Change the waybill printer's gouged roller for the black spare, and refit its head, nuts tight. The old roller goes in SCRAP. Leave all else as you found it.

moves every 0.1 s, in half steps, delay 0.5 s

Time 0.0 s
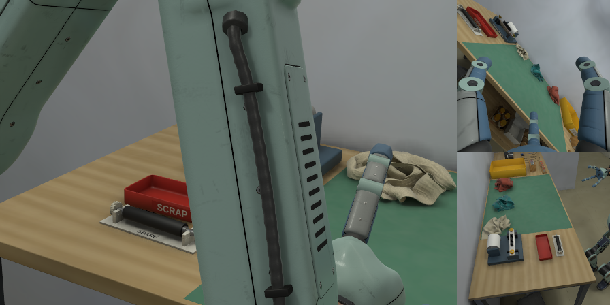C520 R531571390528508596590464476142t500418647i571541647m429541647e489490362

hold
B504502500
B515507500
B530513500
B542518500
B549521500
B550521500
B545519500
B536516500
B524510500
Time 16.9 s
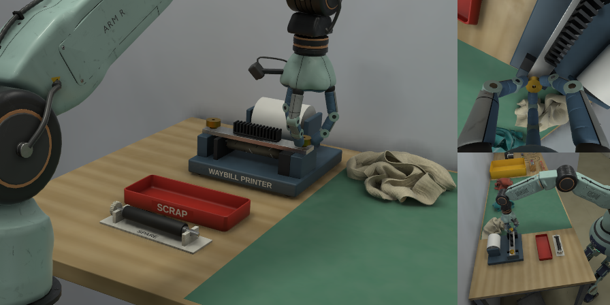C520 R538604566500600500541500591021t500481646i516509646m484507646e486518501

R498498500499390502500
R498498500500390502500
R498498500500390502500
R498498500500392502500
R498498500500390502500
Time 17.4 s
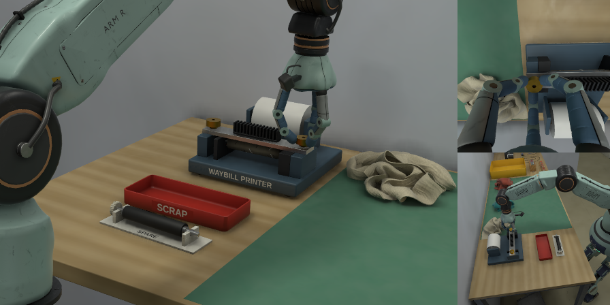C520 R538604567500600500434500575021t500481646i517509646m484508646e486518501

R498498499500390502500
R500498498500398502500
R500498498500436502500
R500498498500478500500
Ri487493494m515498494
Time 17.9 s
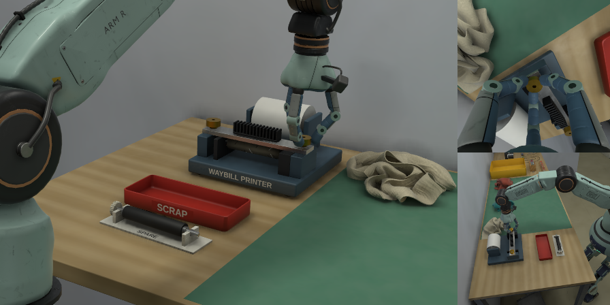C520 R538604567500600500400500492021t500481646i517509646m484508646e486519501

hold
Rt500507497i490495496m511497496
R500498498500502500500t500502499i497498499m504499499
R500498498500512500500t500499500i501500500m499500500
R500498498500550500500t500497500i503501500m497502500
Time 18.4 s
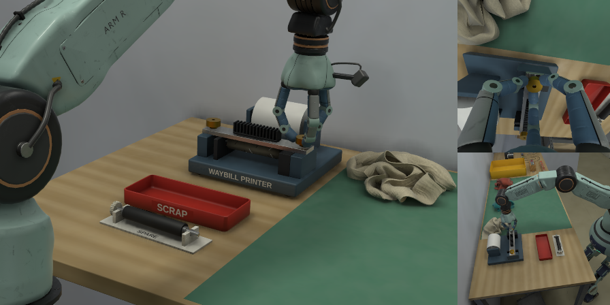C520 R537604567500600500422500437021t500481646i517509646m484508646e486519501

R500500500500588498500t500497500i503502500
R500500500500606498500
R500500500500610498500m497501500
R500500500500612498500t500498500i501502500m497502500
R500500500500610498500
R500500500500612498500
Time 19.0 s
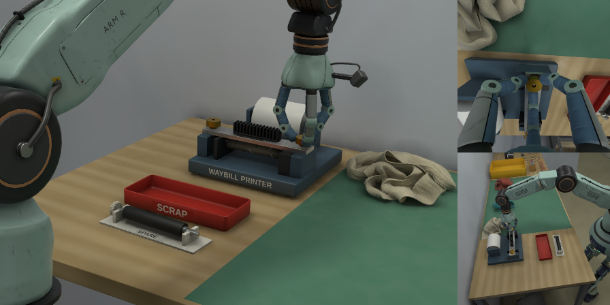C520 R537604567499600500409499459027t500478646i520509646m482510646e486518501

R500500500500608498500m499501500
R500500500500610498500t500499500
R500500500500610498500
R500500500500610498500
R500500500500612498500
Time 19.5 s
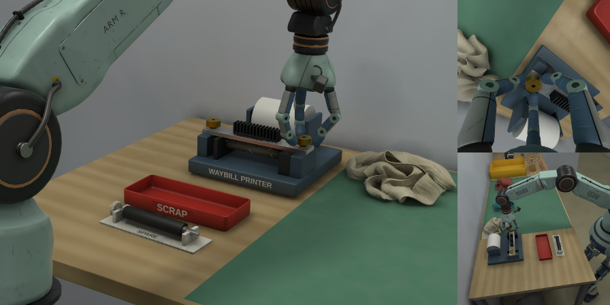C520 R537604567500600500413500550033t500476646i522512647m479512646e486518501

R500500500500610500500
R500500500500610500500
R502500500500612498500
R500500500500612498500
R500500500500608498500
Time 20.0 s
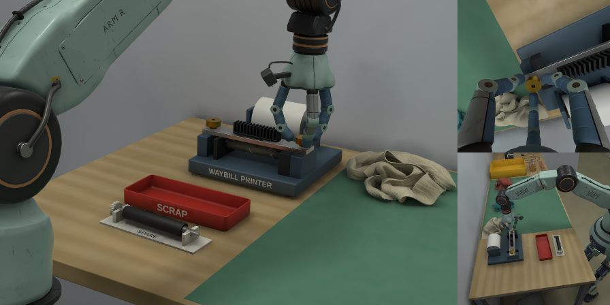C520 R537604567500600500499500600035t500475646i522512647m478512646e486518501

R500500500500610498500
R500502500500612498500
R500500500500612498500
R500500500500610498500
R500500500500610498500
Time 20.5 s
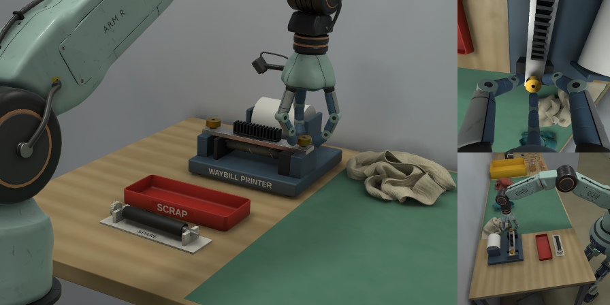C520 R537604567500600500591500542035t500475646i522512647m478512646e486518501

R500500500500610498500
R500500500500610498500
R500500500500610498500
R500500500500610498500
R500500500500612498500
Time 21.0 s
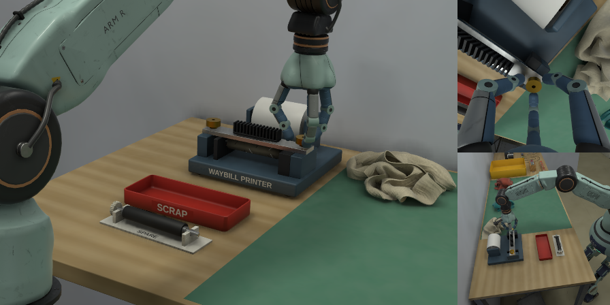C520 R538604567500600500588500452035t500475646i522512647m478512646e486518501

R500500500500602498500
R500500500500562498500
R500500500500522500500
R500500500500504500500
hold
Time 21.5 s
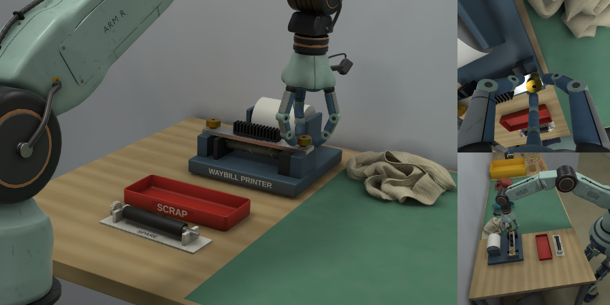C520 R538604567500600500491500400035t500475646i522512647m478512646e486518501

hold
R500500500500498500500t500504500i496498500m504498500
R500502500500496500500
Ri496498500m504498500
R500500500500496500500t500504500i496498500m504498500
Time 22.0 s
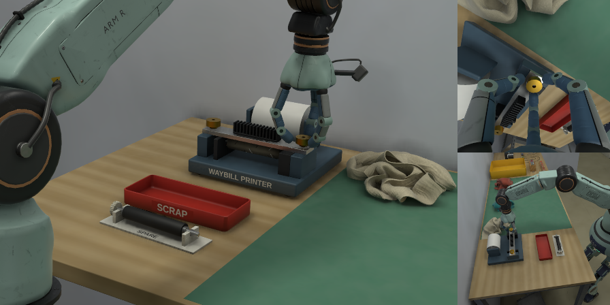C520 R538604567500600500454500411035t500475646i522512647m478512646e486518501

R500500500500496500500i499500500m504498500
R498500500500488500500t500504501i500500499m500501500
R500500500500450500500t500499500i498499499m501499499
R500500500500412502500t500503498i492495497m506496497
R500500500500396502500t500507496i488493495m511493495
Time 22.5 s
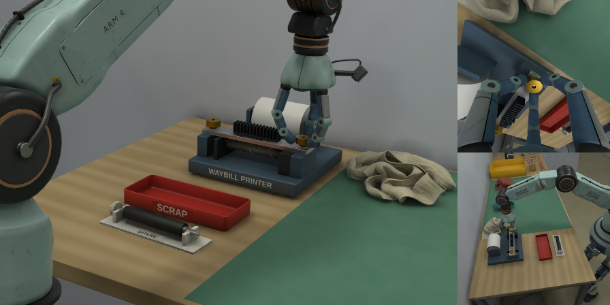C520 R538604567500600500456500410027t500478646i519511647m482511646e486518501

R500500500500390502500t500511495i486491493m515493493
R500500500500390502500m515495493
R500498500500390502500
R500498500500390502500
R500498500500388502500m515496494
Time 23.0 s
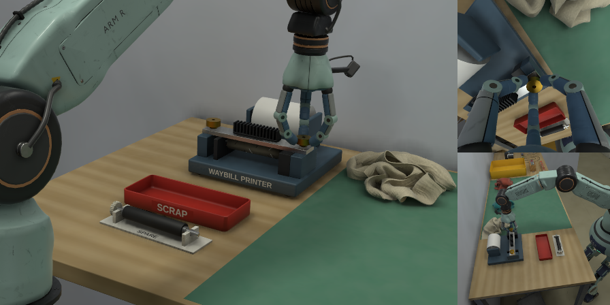C520 R538604567500600500511500401022t500481646i516510646m483508646e486518501

R500498500500388502500i488490494
R500498500500392502500
R500498502500390502500
R500500502500390502500
R500500502500388502500
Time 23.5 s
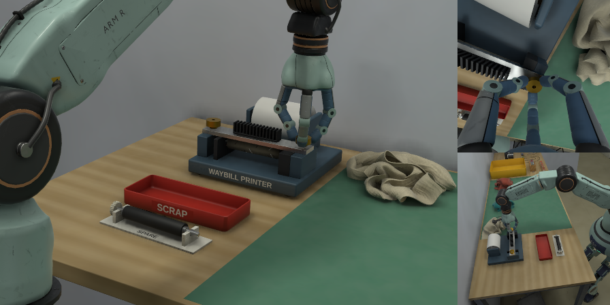C520 R537604567500600500592500460021t500482646i516510646m483508646e486518501

R500498502500390502500
R500500502500392502500i489490493m515497493
R500500502500390502500
R498498500499390502500
R498498500499390502500
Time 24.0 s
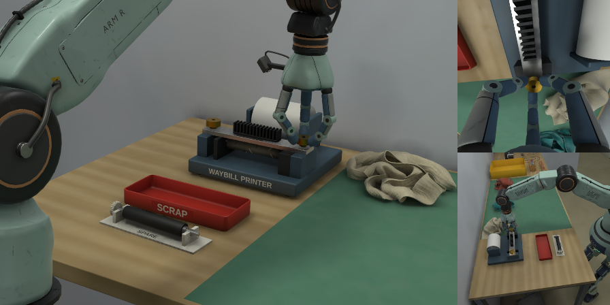C520 R538604567500600500586500550021t500481646i516510646m483508646e486518501

R498500500500390502500
R498498500500392502500
R498498500500390502500i487491493m514498494
R498500500500390502500
R498498500500390502500
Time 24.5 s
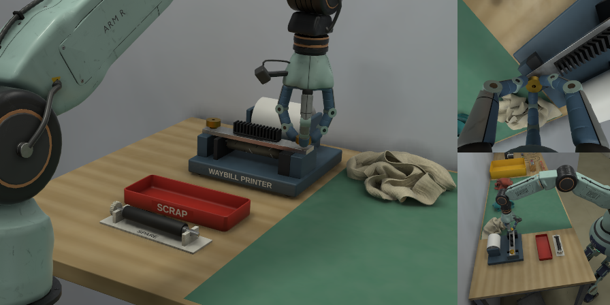C520 R538604567500600500490500600021t500481646i517509646m484508646e486518501

R498498500500390502500
R498498500500390502500
R500498498500390502500
R500498498500392502500
R500498500500398500500
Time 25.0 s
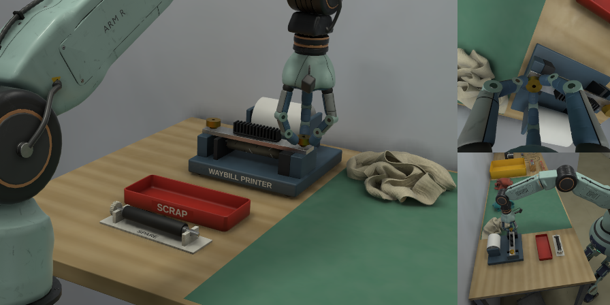C520 R538604567500600500409500542021t500481646i517509646m484508646e486518501

R500498500500436500500
R500498500500476500500m512497494
hold
hold
hold
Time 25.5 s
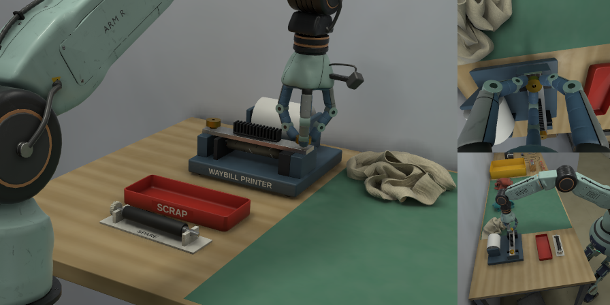C520 R537604567500600500416500446021t500481646i517509646m484509646e486518501

hold
R500498498
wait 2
R500498498500502500500t500505498i493495497m506498498
R500498498500510500500t500500501i499500500m501500500
R500498498500548500500t500498500i502501500m498501500
R500498498500588498500t500496500i503502500m497502500
R500498500500606498500t500497499i503503500m497502500
R500500500500610498500
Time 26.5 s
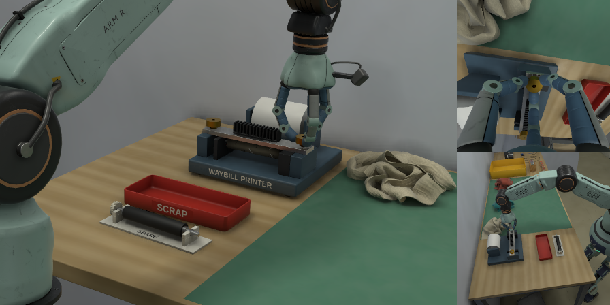C520 R537604567500600500422500437021t500481646i517509647m484509646e486518501

R500502500500610498500i502502500m498501500
R500500500500610498500t500499500m498501500
R500500500500610498500m498501500
R500500500500610498500t500499500
R500500500500610498500
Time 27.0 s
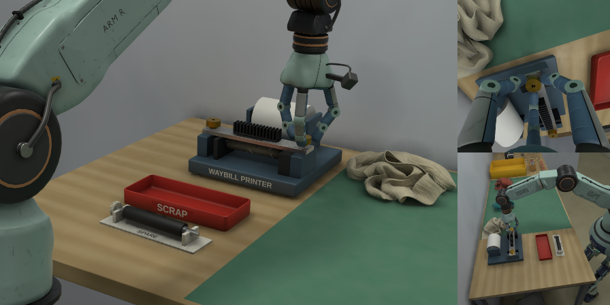C520 R537603567500600500401500488029t500477646i520510647m481511646e486518501

R500500500500610498500
R500500500500610498500
R500500500500610500500
R500500500500610500500
R500500500500612498500
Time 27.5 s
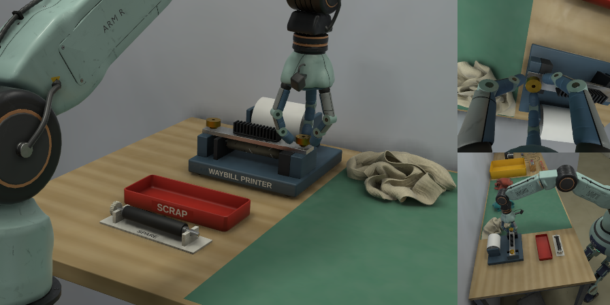C520 R537603567500600500448500586034t500475646i522512647m478512647e486518501

R500500500500610498500
R500500500500610498500
R500500500500610498500
R500500502500610498500
R500500500500610498500
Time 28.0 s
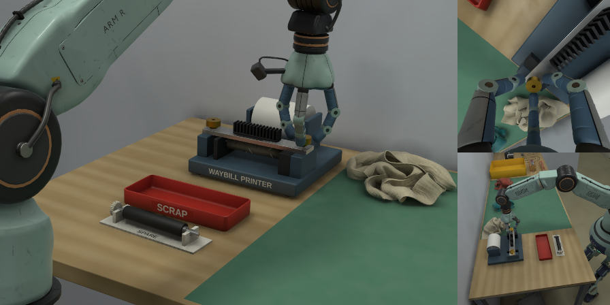C520 R537603567499600500548500587034t500475646i522512647m478512647e486518501

R500500500500610498500
R500500500500612498500
R500500500500610498500
R500500500500610498500
R500500500500610498500
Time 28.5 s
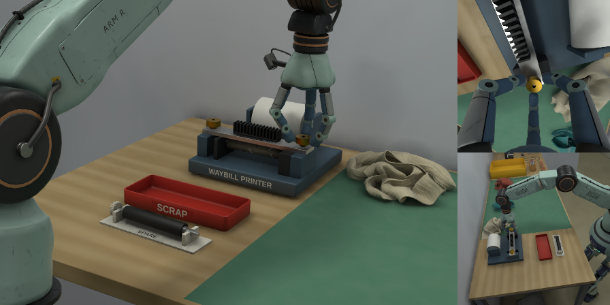C520 R537603567500600500599500513034t500475646i522512647m478512647e486518501

R500500500500610498500
R500500500500610498500
R500500500500612498500
R500500500498602499500
R500500500498562499500
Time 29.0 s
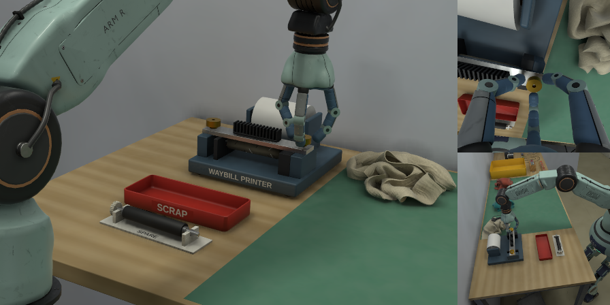C520 R537603567500600500552501415034t500475646i522512647m478512647e486518501

R500500500500522498500
hold
hold
hold
hold
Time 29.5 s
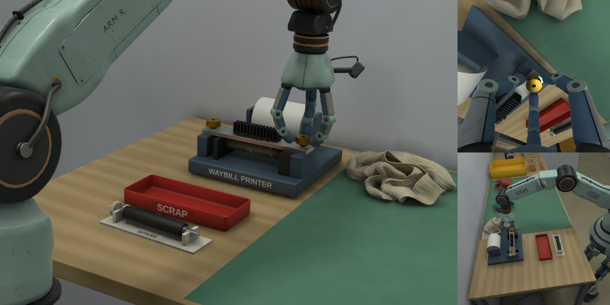C520 R537603567500600500464500407034t500475646i522512647m478512647e486518501

R500502500
hold
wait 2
R500502500500498502500t500504501i495497500m504498500
hold
R500502500500498500500t500504500i495497500m504498500
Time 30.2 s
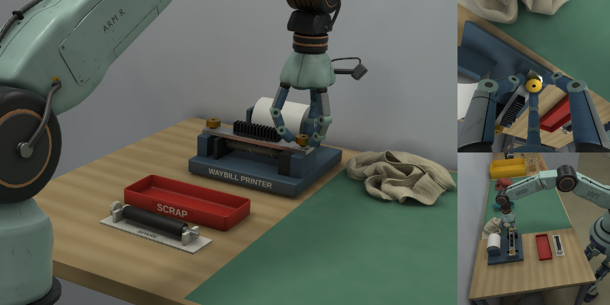C520 R537603567500600500455500411034t500475646i522512647m478512647e486518501

R500500500500496500500t500506500i494497500m504498500
R500500500500494500500t500506500i499500499m504498500
R500500500500488500500t500500499m505497500
R498500500500452500500t500504497i493495496m505497497
R500500500500412502500t500508496i488492495m509495495
R500500500500394502500i487492495m510496495
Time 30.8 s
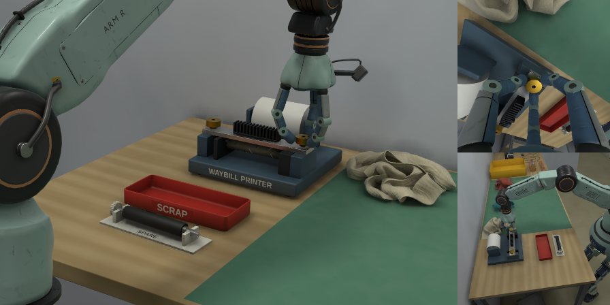C520 R537604567500600500456500410026t500479647i518510647m482510647e486518501

R500500500500392502500t500510496i487492494m511495494
R500500500500390502500t500510495i487491493m513494493
R500500500500390502500t500511495i485490492m515494492
R500498500500390502500
R500498500500390502500i486490493
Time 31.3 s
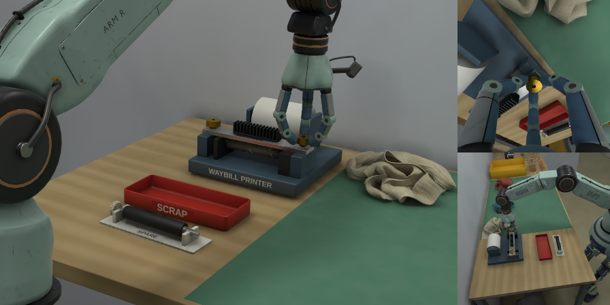C520 R538604567500600500502500400022t500481646i517510647m483509647e486518501

R500498500500392502500
R500498500500390502500
R500498500501392504500
R500498500501390504500
R500500500500388502500
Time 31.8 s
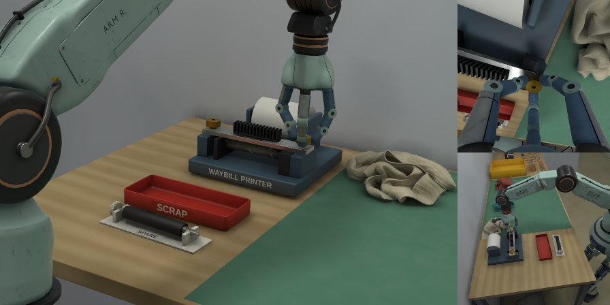C520 R538604567500600500582500443022t500481646i516510647m483509646e486518501

R500498500500388502500
R500498500500390502500
R500500500500390502500
R500498500500390502500
R500498500500390500500
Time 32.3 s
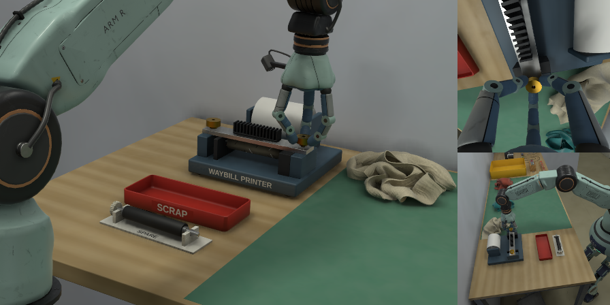C520 R538604567500600500592500540021t500481646i516509647m483509646e486518501

R500498500500392500500
R500498500500390502500
R500498500500388502500
R500498500500390502500
R498498500500390500500
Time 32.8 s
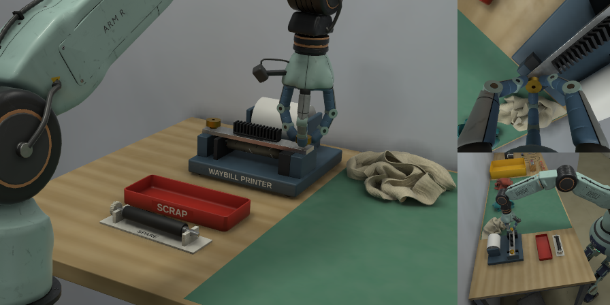C520 R538604567499600501511500599021t500481646i516509647m484509646e486518501

R498498500500392500500
R500498500500390502500
R500498500500388502500
R500498500500390502500
R498498500500400502500
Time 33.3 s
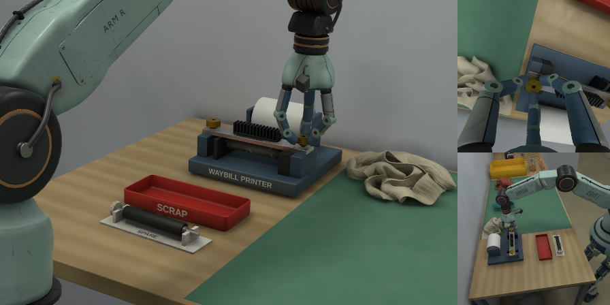C520 R538604567499600500420499560022t500481646i517509647m484509646e486518501

R500498500500438500500
R500498500500478500500
Rt500510496i488491494m513496494
Rt500508497i490492495m510497496
hold
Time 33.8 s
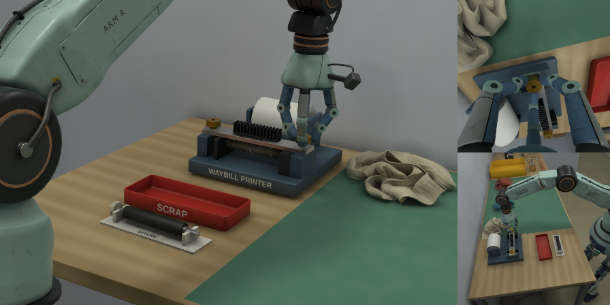C520 R538604567500600500412500452022t500481646i517509647m484509646e486518501

hold
hold
hold
hold
Rt500504499i495496498m505498498
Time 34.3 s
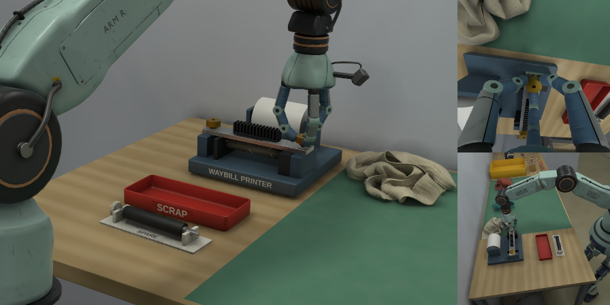C520 R538604567500600500422500437022t500481646i517509647m484509646e486518501

R500498500500510500500t500500499i499500500m501500500
R500498500500546500500t500498500i502501500m498501500
R500498500500584498500t500496500i503502500m496502500
R500500500500600498500t500494500i505504499m494502499
R500500500500602498500t500496500i504503499m495502500
R500500500500604498500i502502499m498501500
R500500500500602498500
R500500500500604498500
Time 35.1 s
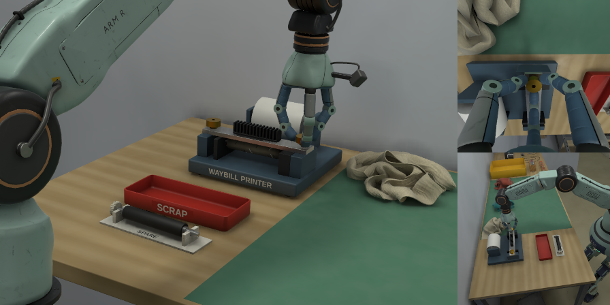C520 R538603567500600500406500467027t500479647i519510648m482511647e486518501

R500500500500604498500
R500500500500604498500
R500500500500604498500
R500500500500602498500
R500500500500604498500
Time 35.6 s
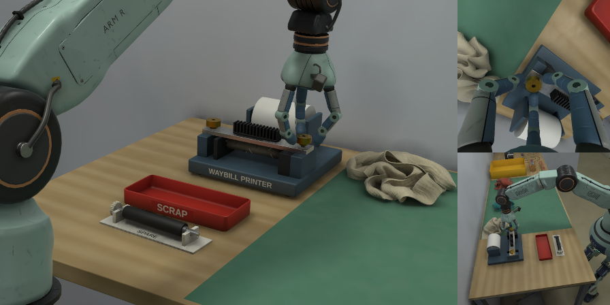C520 R538603567500600500419500559035t500475647i522513647m478512647e486518501

R500500500500604500500
R500502500500604500500
R500502500500604498500
R500500500500604498500
R500498500500604498500
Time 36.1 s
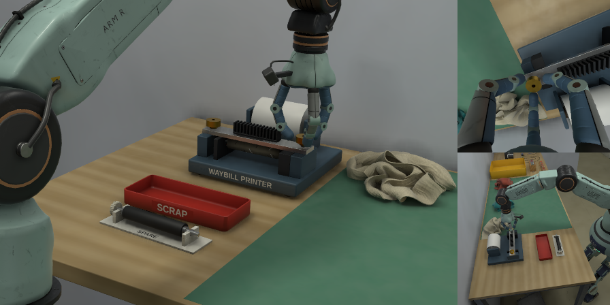C520 R538603567500600500495500600035t500475647i522513647m478512647e486518501

R500500500500606498500
R500500500500604498500
R500500500500596498500
R500500500500560498500
hold
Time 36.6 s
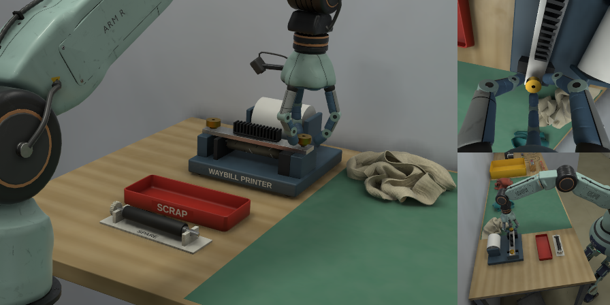C520 R537603567500600500580500560035t500475647i522513647m478512647e486518501

hold
hold
Rt500505500i496498500m504498500
R500500500500498500500
R500500500500496500500t500505500i496498500m504498500
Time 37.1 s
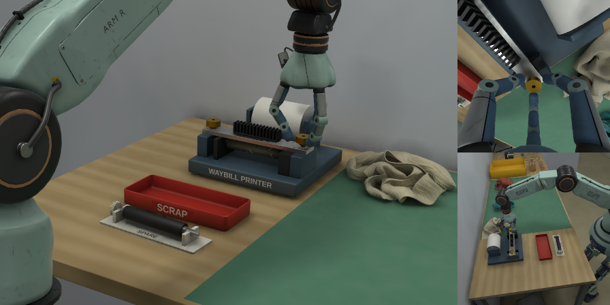C520 R537603567500600500599500487035t500475647i522513647m478512647e486518501

R500500500500496500500t500505500i495498500m504498500
R500500498500496500500t500505500i496498500m504498500
R500500500500488502500t500500499i495497500m501500500
R502502500500454502500t500504498i495497498m505497498
R502502500500416502500t500509496i490494495m510494495
R500500498500400502500t500511495i489493493m513493493
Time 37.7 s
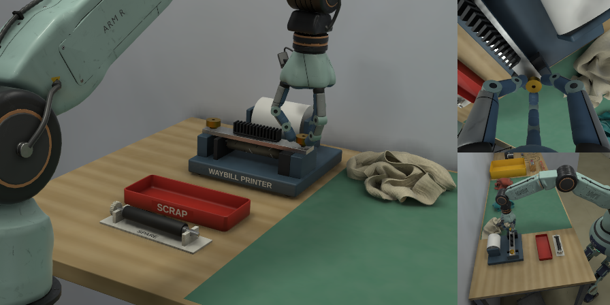C520 R537603567500600500599500489026t500480647i519511647m482510647e486518501

R500500498500398502500t500512495i488493493m514493493
R502500500500396502500m514492493
R502498500500396502500
R500498500500398502500
R500500500500398502500
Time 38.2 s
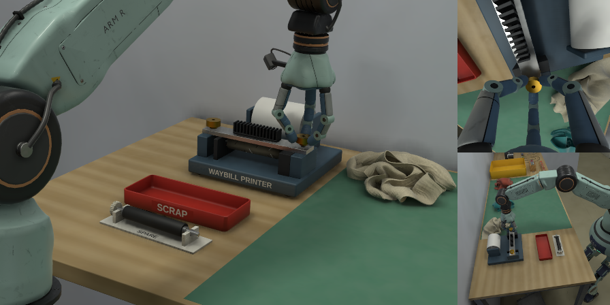C520 R537603567500600500594500533022t500481647i516509647m483509647e486518501

R500500500500396502500
R500498500500396502500
R500498502500398502500
R500500502500396502500
R500500500502398501500
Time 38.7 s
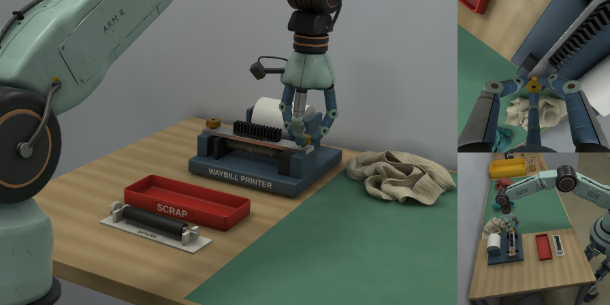C520 R537603567500600500516500599021t500482646i516509646m483509646e486518501

R500498500502396501500
R500498502500396502500
R500500502500398502500
R500500500500396502500
R498496500500396502500
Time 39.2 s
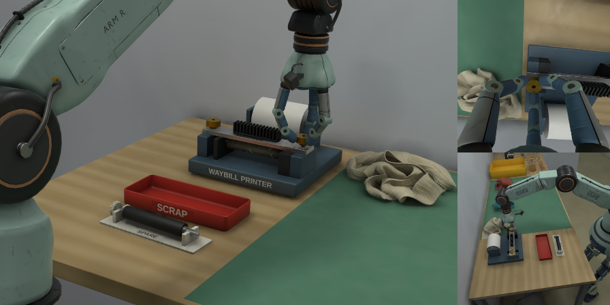C520 R538603566500600500428500569021t500482647i516509646m484509646e486518501

R498494500500396502500
R500492500500404502500i487494493m512491493
R500490500500440500500
R500490500
R500492500
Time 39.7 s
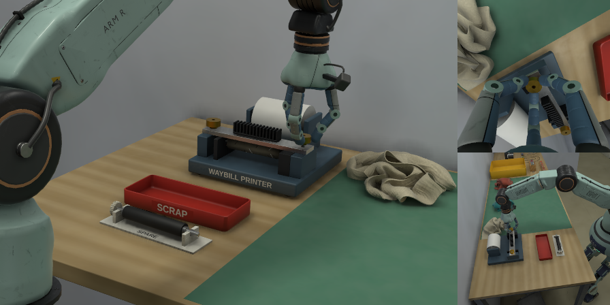C520 R538603567500600500401500488021t500482647i516509646m484510646e486518501

R500496500500500500500
hold
hold
R501488496500526500500
R504476491500554500500
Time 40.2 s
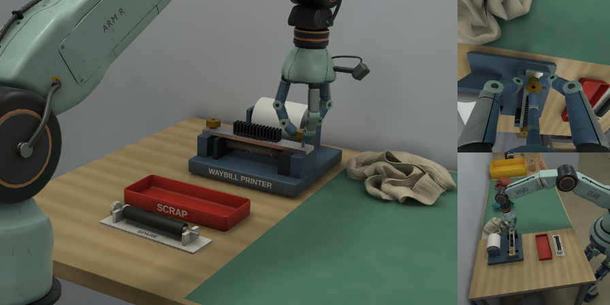C520 R538601567500600500422500437021t500482647i515509646m483509646e486518501

R508478475500578498500
R515488461500594498500
R518504455500602498500
R517518453500604498500i489493494m514491492
R514530457500604498500
R513538460500604498500
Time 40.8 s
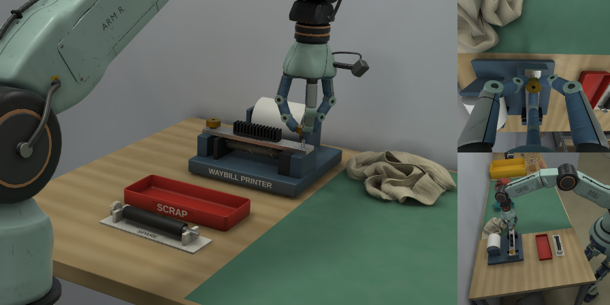C520 R538597565500600500408500460021t500482647i515509646m483509646e486515499

R513540462498602500500
R515540461498602500500
R515542459500604498500
R513540462500602498500
R512540464498602499500
